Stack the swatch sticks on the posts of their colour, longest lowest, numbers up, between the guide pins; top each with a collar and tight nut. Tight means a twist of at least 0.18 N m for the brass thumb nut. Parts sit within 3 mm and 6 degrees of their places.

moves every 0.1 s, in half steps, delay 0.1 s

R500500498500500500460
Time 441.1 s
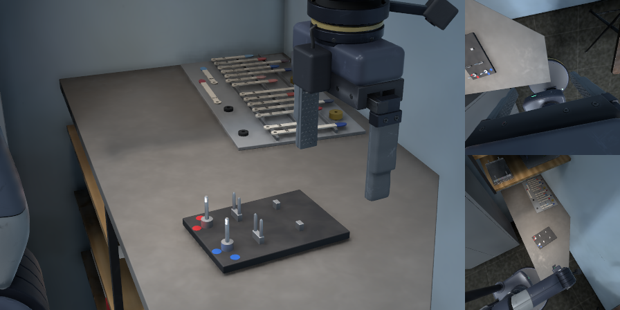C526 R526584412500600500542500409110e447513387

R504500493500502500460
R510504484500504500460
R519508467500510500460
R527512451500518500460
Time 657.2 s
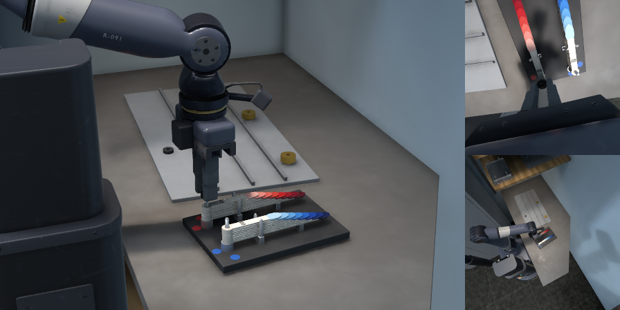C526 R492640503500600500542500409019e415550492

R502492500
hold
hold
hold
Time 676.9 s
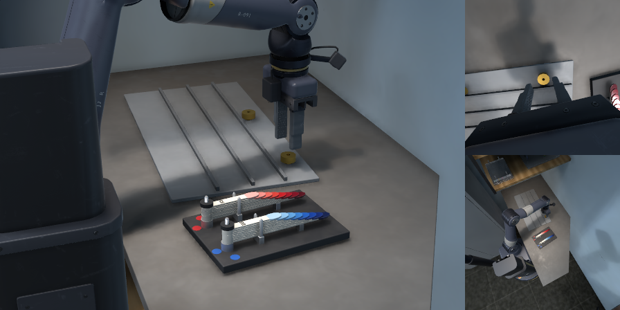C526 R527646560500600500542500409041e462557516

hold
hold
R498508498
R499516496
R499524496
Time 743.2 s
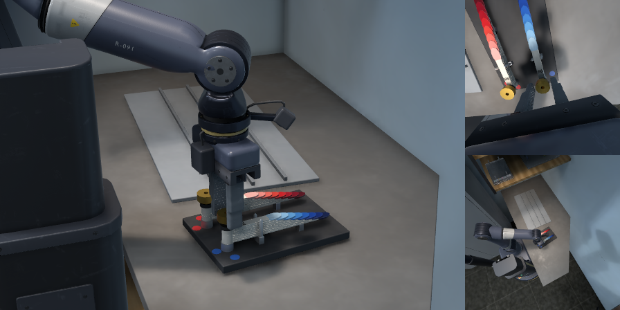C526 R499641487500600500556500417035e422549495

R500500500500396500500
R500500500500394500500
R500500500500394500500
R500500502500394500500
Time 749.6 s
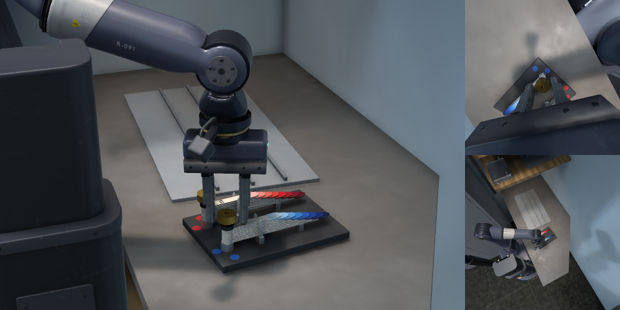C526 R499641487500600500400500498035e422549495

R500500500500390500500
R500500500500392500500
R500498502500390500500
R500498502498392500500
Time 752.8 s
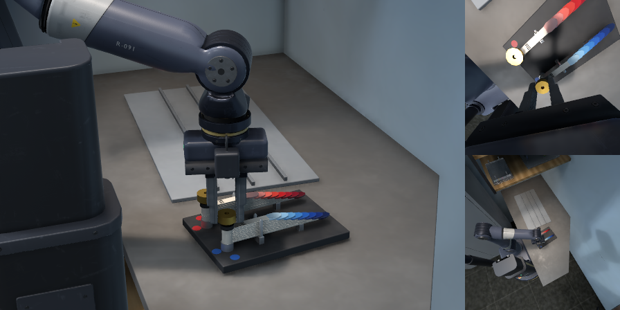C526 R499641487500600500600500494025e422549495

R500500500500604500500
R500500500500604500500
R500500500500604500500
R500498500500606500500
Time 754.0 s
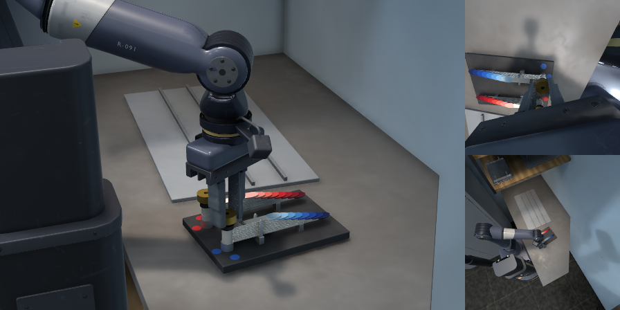C526 R499641487500600500425500434025e423549495

R499498504500604500500
R499498504500604500500
R499498504500604500500
R500498502500604498500
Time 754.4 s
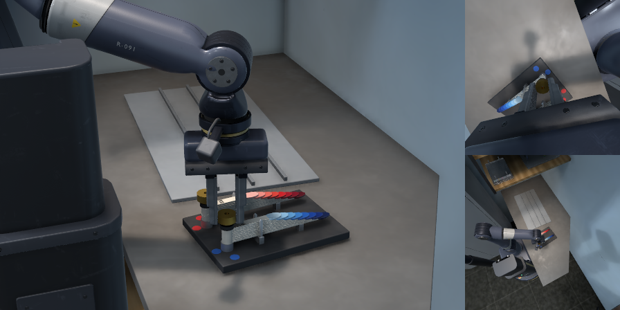C526 R499641487500600500400500506025e422549495

R502498502500604498500
R502498502500604498500
R502498502500604498500
R502498502500600498500
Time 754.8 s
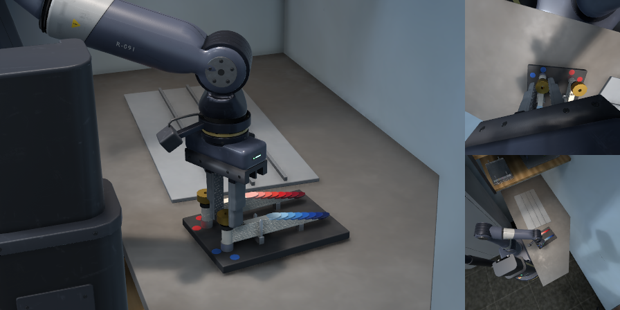C526 R499641487500600500433500575025e422549495

R502498502500584498500
R502498502500560498500
R502498502500532500500
hold
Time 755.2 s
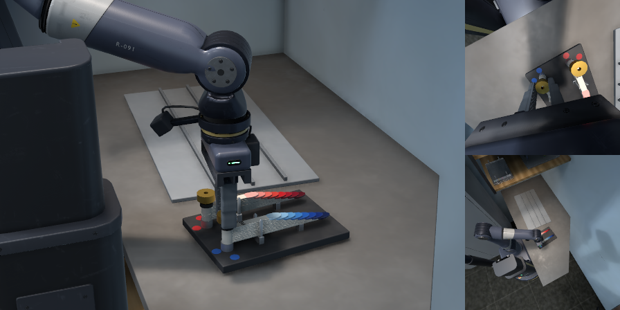C526 R499641487500600500483500598025e422549495

hold
hold
R502498502500500498510
hold
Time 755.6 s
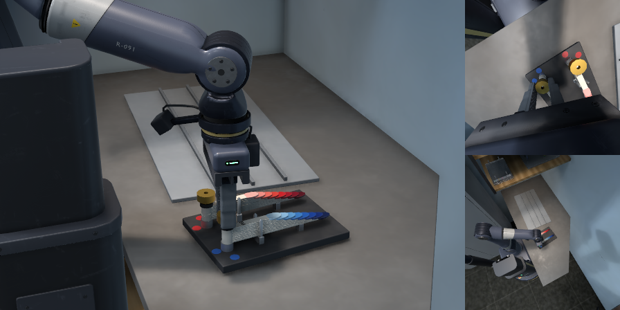C526 R499641487500600500484500599026e422549495

R500498500500498500500
R500500500
R500500500500492500500
R500500502500454500500
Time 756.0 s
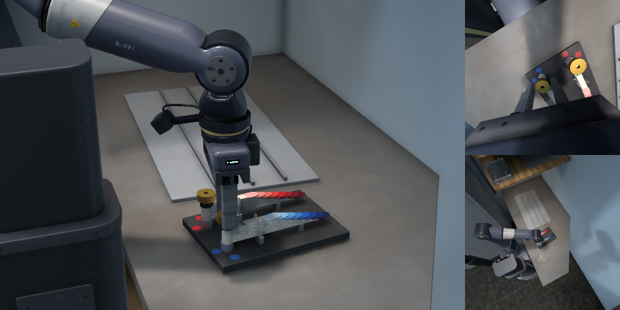C526 R499641487500600500483500599035e422549495

R500500502500414500500
R500500500500396500500
R500500500498394500500
R500500500498392500500
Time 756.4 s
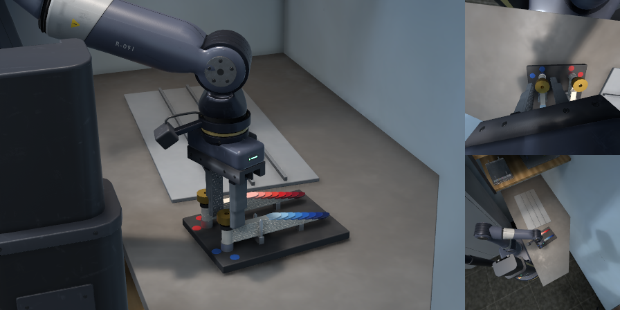C526 R499641487500600500428500570035e422549495

R500500502500392502500
R500500500500392502500
R502500500500392500500
R500498500500392500500
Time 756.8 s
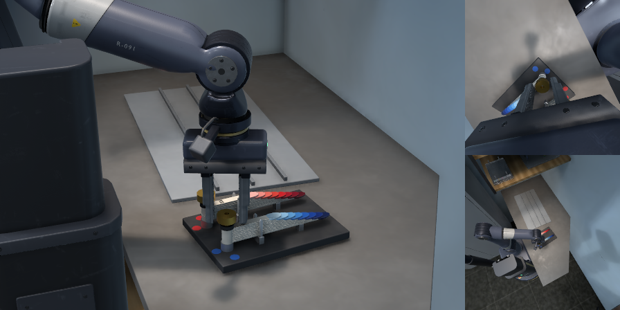C526 R499641487500600500400500496035e422549495

R500498502500392500500
R500500502500394500500
R500500500500394500500
R500500500500390500500
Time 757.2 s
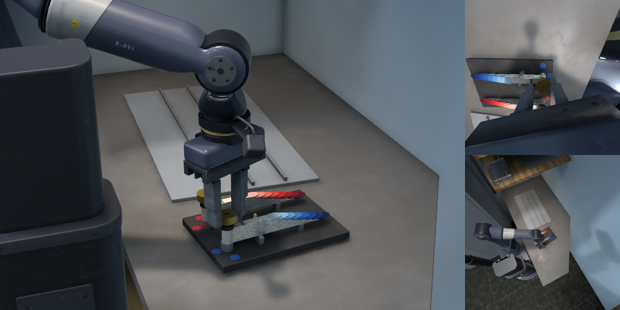C526 R499641487500600500434500425035e422549495

R500500500500390500500
R500500500498392502500
R500500502498392502500
R500500502500392500500
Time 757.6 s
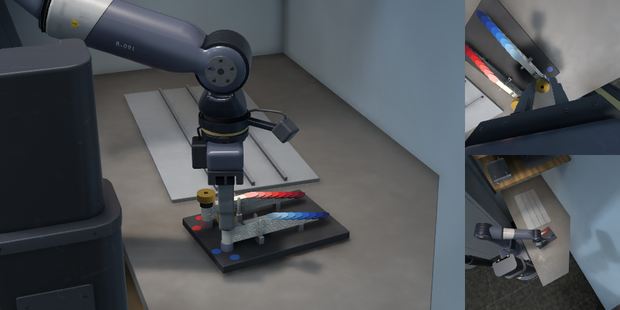C526 R499641487500600500509500400035e422549495

R500500500500392500500
R500500500500392500500
R502500500500390500500
R500500500500392500500
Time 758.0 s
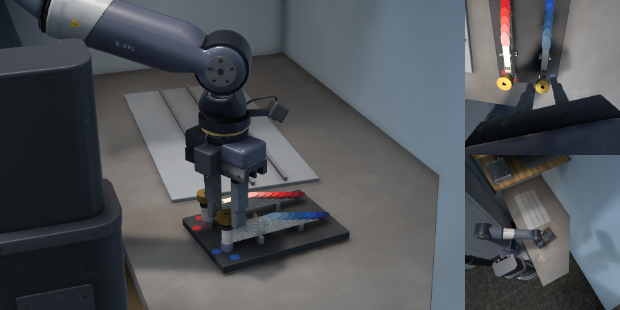C526 R499641487500600500579500439035e422549495

R500498502500394500500
R500498502498394500500
R500500500498392500500
R500500500500390500500
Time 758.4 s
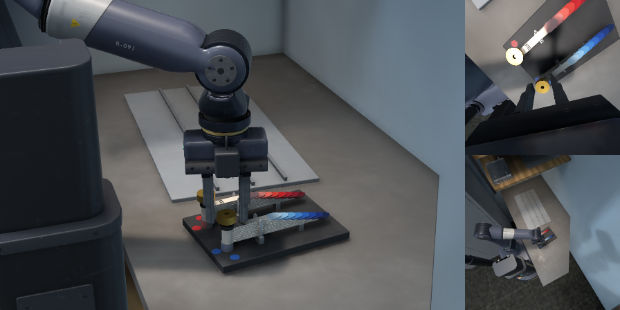C526 R499641487500600500599500515035e422549495

R500500500500396500500
R500500500500416500500
R500500502500438500500
R500500502500466500500
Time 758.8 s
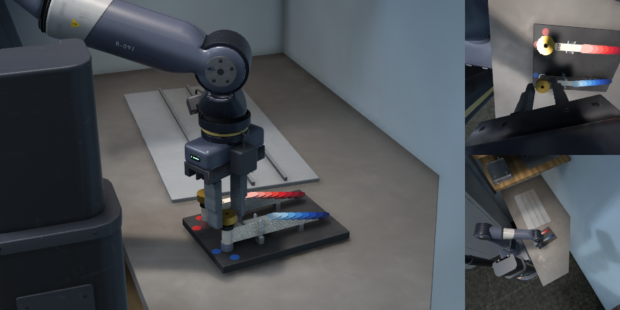C526 R499641487500600500566500575035e422549495

hold
hold
R500500500500500500486
hold
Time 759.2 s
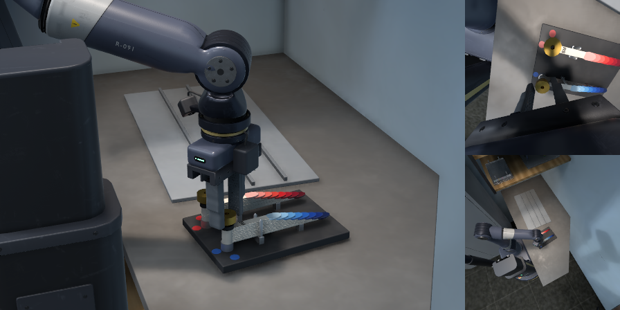C526 R499641487500600500558499581035e422549495

hold
hold
R502500500500508500493
R502500500500546500500
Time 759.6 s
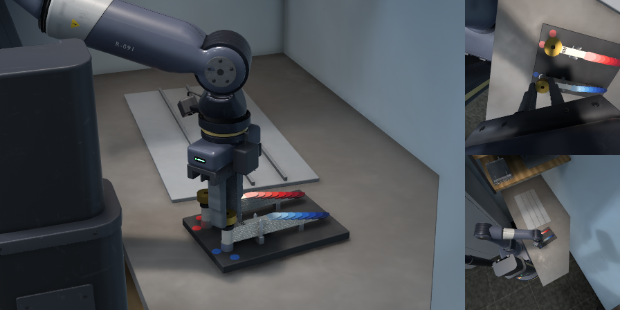C526 R499641487500600500559499581025e422549495

R502500500500586500504
R502500500500606500500
R500500500500610500500
R500498500500610500500
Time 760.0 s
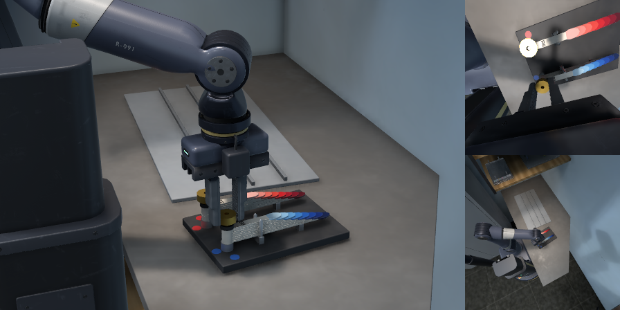C526 R499641487500600500595500531025e422549495

R500498500500610500500
R500498500500608500500
R500498500500606500500
R500498500500608500500
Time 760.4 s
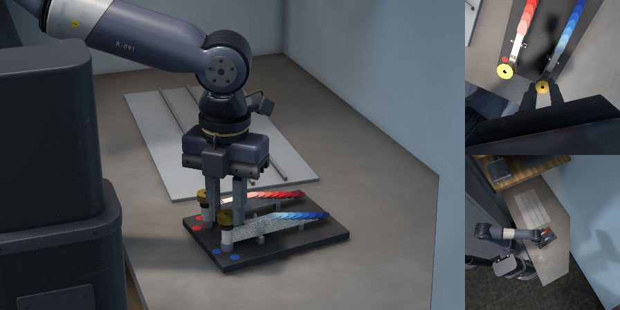C526 R499641487500600500587500452025e422549495

R500498500500608500500
R500498502500608500500
R500498502500608500500
R500498502500608500500
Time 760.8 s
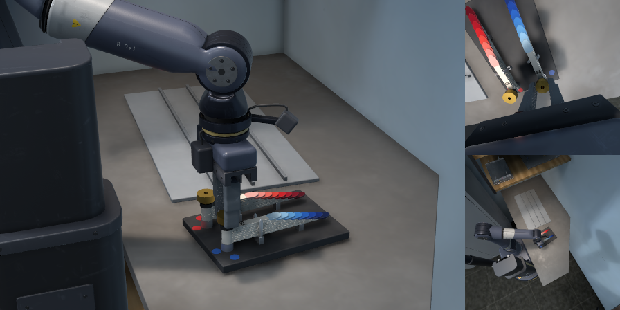C526 R499641487500600500525500403025e422549495

R500498502500610500500
R500498502500608498500
R500498502500608498500
R500498502500608500500
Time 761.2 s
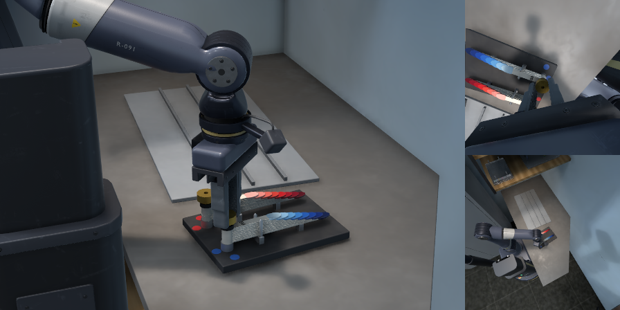C526 R499641487500600500447500416025e422549495

R500498502500608500500
R500498502500608500500
R500498502500608498500
R500498502500608498500
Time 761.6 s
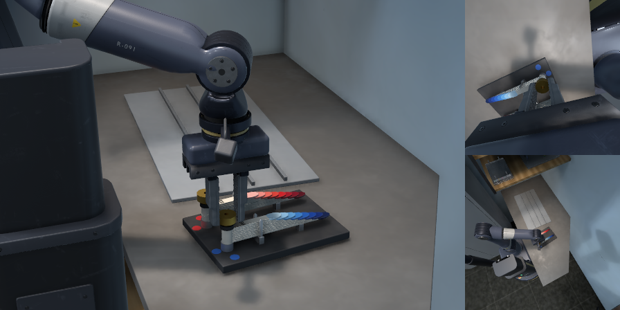C526 R499641487500600500402500481025e422549495

R500498502500610498500
R500498502500608500500
R502498502500608498500
R502498502500608498500
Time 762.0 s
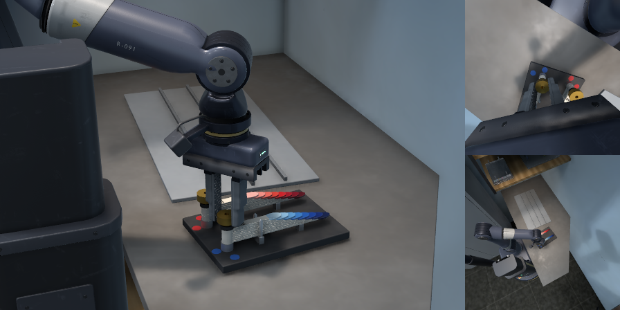C526 R499641487500600500419500558025e422549495

R502498502500604498500
R502498502500584498500
R502498502500562498500
R502498502500534498500
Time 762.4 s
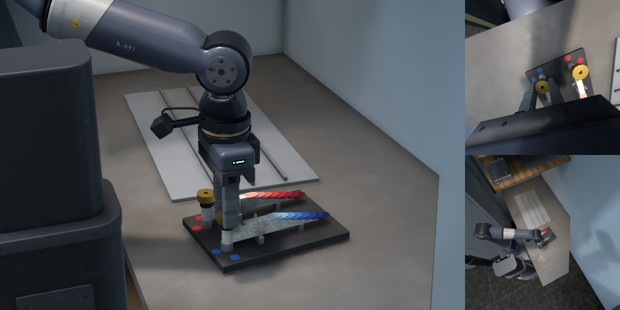C526 R499641487500600500475500597025e422549495

hold
hold
R502498502500498500510
hold
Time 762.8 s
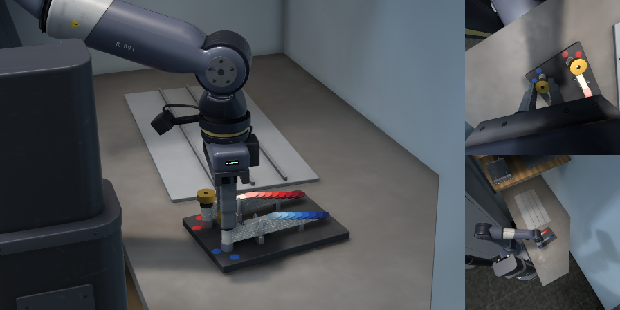C526 R499641487500600500485500599025e422549495

hold
hold
R500500500500492500500
R500500500500456500500
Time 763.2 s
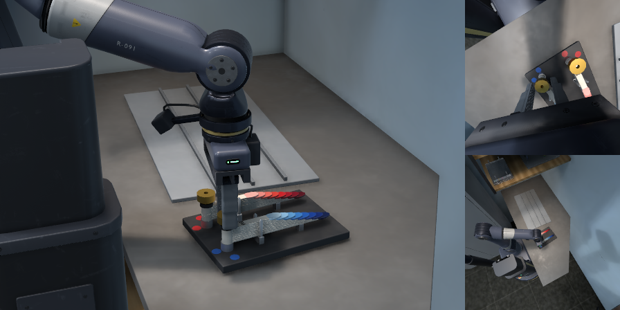C526 R499641487500600500483500599035e422549495

R500500500500416500500
R500500500500396500500
R500500500500390500500
R500500502500392500500
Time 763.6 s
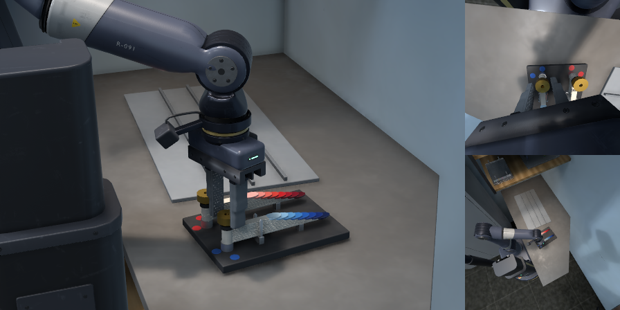C526 R499641487500600500429500570035e422549495

R500498502500392500500
R500498500500392500500
R500500500500392500500
R500500500500392500500
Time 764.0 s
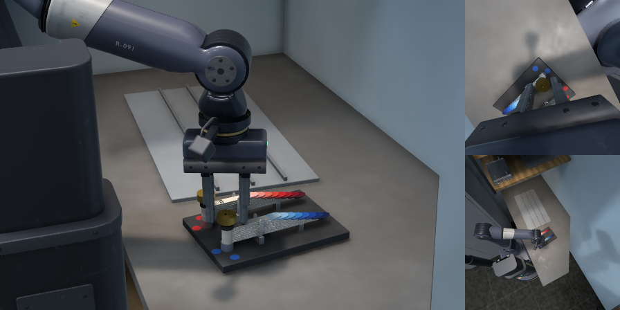C526 R499641487500600500400501496035e422549495

R500500502500392502500
R500500502498392500500
R500500500500392500500
R500500500500392500500
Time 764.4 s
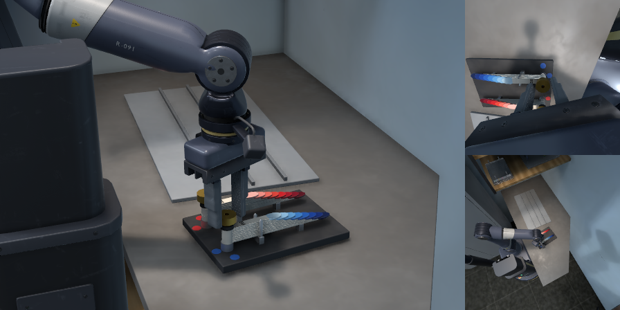C526 R499641487501600500434500425035e422549495

R500500500500392500500
R500500502498392500500
R500500500498392500500
R500500500500392502500
